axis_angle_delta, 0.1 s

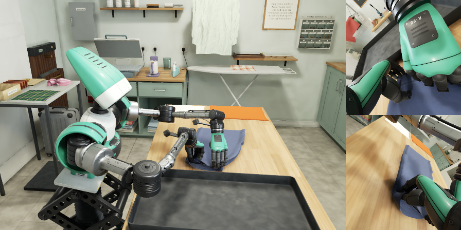R 473 74 172, 1 3 -100, 31 95 3, 0, tips 15 50 123, 22 62 126, 4 60 126, -13 54 122, -28 56 109. L 580 58 175, 0 5 -100, -7 100 5, 48, tips 15 -15 124, 21 -78 125, 4 -79 125, -13 -79 122, -27 -81 109. Base. Camera 482 -1138 879, -7 93 -37, 100 8 0

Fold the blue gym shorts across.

right position: 0.0 0.0 0.0; thumb: 0.4 2.8 -1.6; index: -0.1 -1.9 -0.7; middle: 0.1 -1.0 -0.5; ring: 0.0 0.0 0.0; little: 0.0 0.0 0.0
left position: 0.0 0.0 -0.2; rotation: 0.14 -0.54 -0.83 0.1; gripper: 4.9; thumb: 0.0 0.0 0.0; index: 0.0 -0.1 0.0; middle: 0.0 0.0 0.1; ring: 0.0 0.0 0.0; little: 0.0 0.0 0.0
base: 0.0 0.0 0.0
